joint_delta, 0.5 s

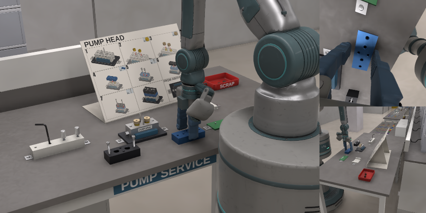R joints -19 40 137 -1 3 -82, 364 115 24, 0 0 -100, -98 -20 0, 54. Torso joints 253. Base. Camera -852 577 675, 88 -26 -39, -29 -95 -3

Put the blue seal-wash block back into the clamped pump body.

R501516494496489503500 B500500500
